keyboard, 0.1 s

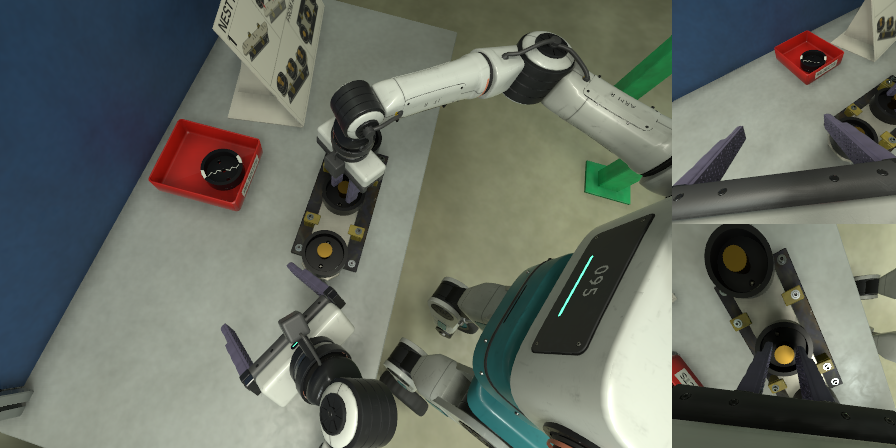R 48 647 306, 0 100 1, 63 1 -78, 38. L -91 558 62, -50 71 50, 70 0 71, 128. Base. Camera 725, 4 94 33, 100 -5 0

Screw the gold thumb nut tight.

R> q13
